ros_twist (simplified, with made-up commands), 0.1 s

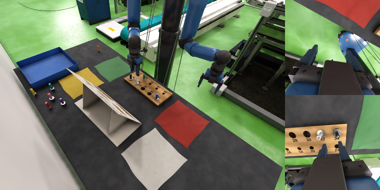R 340 -39 103, -1 1 -100, -15 -99 -1, 38. L 250 440 122, 0 0 -100, 0 -100 0, 94. Base. Camera 1034 413 786, -58 -32 -75, -51 86 3

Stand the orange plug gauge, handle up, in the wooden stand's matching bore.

right_twist: {linear: {x: 0.092, y: -0.187, z: 0.009}, angular: {x: 0.00, y: -0.01, z: -0.20}}
right_gripper: {position: 0.038}
left_twist: {linear: {x: 0.000, y: 0.000, z: 0.000}, angular: {x: 0.00, y: 0.00, z: 0.00}}
left_gripper: {position: 0.094}
cmd_vel: {linear: {x: 0.000, y: 0.000}, angular: {z: 0.00}}
